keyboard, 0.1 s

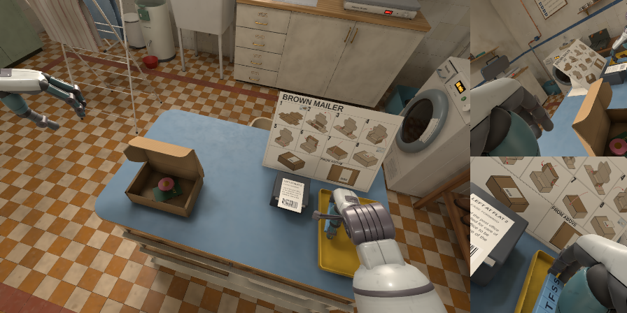R 356 675 285, 10 99 -3, 37 -1 93, 105, tips 21 -7 153, 30 119 154, 6 119 154. L -432 409 436, 28 95 10, -84 30 -45, 56, tips 21 -20 153, 30 -96 155, 6 -97 155. Base. Camera 730, 4 79 61, 100 -5 0

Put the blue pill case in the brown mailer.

R> a5 r16 s6 x15
